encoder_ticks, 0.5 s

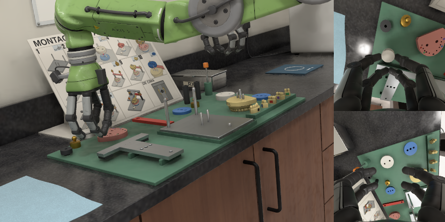R joints -9 12 63 37 123 144 -35, 580 -118 144, 0 0 -100, -97 24 0, 51, tips 18 -33 133, 18 33 132, -18 33 132, -18 -33 132. L joints 21 17 48 36 136 125 -139, 573 387 66, 0 0 -100, 28 -96 0, 25, tips 18 17 146, 18 -24 146, -18 -7 147, -18 5 146. Torso joints 811. Base. Camera -199 929 327, 69 -68 -25, -72 -68 -13
1946,2179,2760,2468,3442,3692,1655,51,18,-33,133,18,33,132,-18,33,132,-18,-33,132,2288,2241,2594,2457,3598,3473,470,25,18,17,146,18,-24,146,-18,-7,147,-18,5,146,811,0,0,2048

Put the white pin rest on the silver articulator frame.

1946,2181,2759,2468,3443,3690,1655,51,18,-33,133,18,34,133,-18,34,133,-18,-34,133,2203,1918,2852,2614,3483,3643,442,9,18,9,143,18,-10,142,-18,5,140,-18,-8,140,811,0,0,2048
